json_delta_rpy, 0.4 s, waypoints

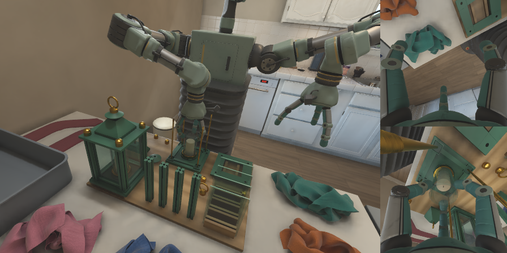R 364 1 133, -1 1 -100, 100 4 -1, 50, tips 0 -33 146, 28 16 146, -29 17 146. L 336 374 262, 0 0 -100, 0 -100 0, 142, tips 0 82 147, 71 -41 147, -71 -41 147. Base. Camera 963 186 530, -83 -27 -50, -36 93 9

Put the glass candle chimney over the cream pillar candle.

{"right": {"position": {"x": 0.0, "y": 0.1, "z": 0.1}, "rotation": {"roll": 0.0, "pitch": -0.1, "yaw": 0.0}, "grip": 0.43, "thumb": {"thumb_x": 0.0, "thumb_y": -6.2, "thumb_z": 0.1}, "index": {"index_x": 5.5, "index_y": 3.3, "index_z": 0.3}, "middle": {"middle_x": -5.4, "middle_y": 3.3, "middle_z": 0.2}}, "base": {"forward": 0.0, "left": 0.1, "turn_left": 0.0}}
